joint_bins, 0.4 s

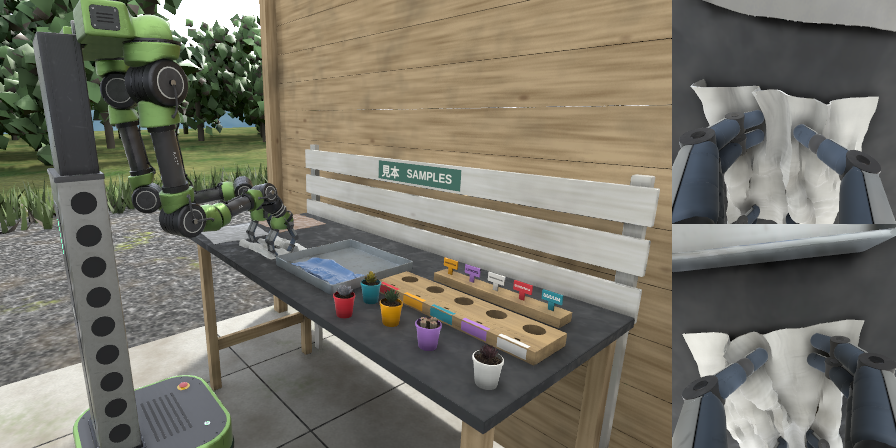R joints -20 0 99 -14 -62 -158, 509 -89 816, -1 0 -100, -100 -1 1, 44, tips 0 -26 143, 12 37 145, -12 32 145. L joints -22 1 99 -15 -63 -156, 508 77 816, -1 0 -100, 100 0 -1, 31, tips 0 19 141, 12 -30 145, -12 -29 145. Torso joints 654. Base. Camera -247 -1469 1320, 57 78 -25, 81 -59 -1

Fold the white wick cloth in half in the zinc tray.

128 128 128 128 128 128 134 128 112 131 128 140 130 128 139 130 128 128 128 128 128 128 135 128 155 136 128 110 131 128 110 131 128 128 128 128
